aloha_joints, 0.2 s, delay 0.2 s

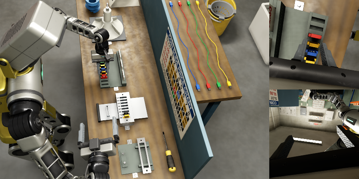R joints 20 32 38 119 -51 103 -45, 300 -255 1195, 11 99 -7, -94 8 -33, 110. L joints 27 53 -38 113 -106 84 -49, 374 202 860, -1 -36 -93, -100 2 1, 34. Torso joints 435. Base. Camera 269 -711 2166, 16 51 -85, 98 -18 8
[0.472, 0.931, -0.671, 1.971, -1.844, 1.462, -0.864, 0.31, 0.346, 0.550, 0.668, 2.084, -0.886, 1.791, -0.786, 1.00, 0.435, 0.000, 0.000, 0.000]

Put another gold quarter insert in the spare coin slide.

[0.471, 0.933, -0.672, 1.979, -1.854, 1.459, -0.859, 0.01, 0.346, 0.550, 0.668, 2.084, -0.886, 1.791, -0.786, 1.00, 0.435, 0.000, 0.000, 0.000]
